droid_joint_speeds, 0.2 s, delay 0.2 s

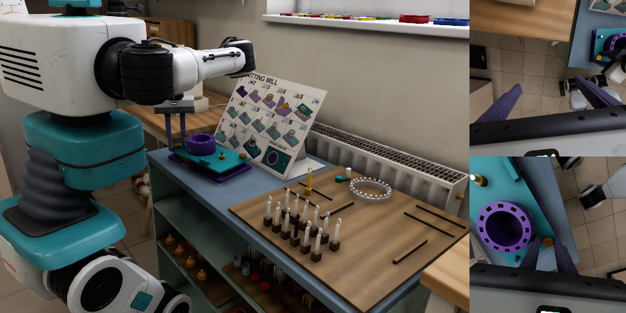R joints 89 -3 -102 82 -90 77 -142, 407 84 776, 0 0 -100, -72 69 0, 31. L joints -22 128 32 108 125 -83 34, 399 324 1007, 0 0 -100, 0 -100 0, 128. Torso joints 286. Base. Camera -358 -750 1236, 73 55 -41, 61 -79 1

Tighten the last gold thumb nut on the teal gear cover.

[0.00, 0.00, 0.00, 0.00, 0.00, 0.00, 0.00, 0.90, 0.00, 0.00, 0.00, 0.00, 0.00, 0.00, 0.00, 0.00, 0.000, 0.000, 0.000, 0.00]
